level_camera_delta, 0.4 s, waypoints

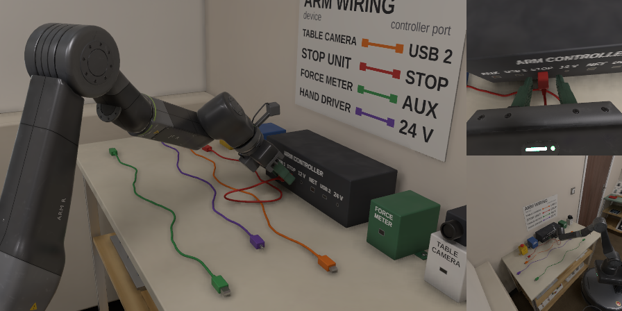R 115 425 1023, 61 72 32, 45 1 -89, 40. Base. Camera 473, 0 35 94, 100 0 0

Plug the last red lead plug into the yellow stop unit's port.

R493495497500496500501 B500500500
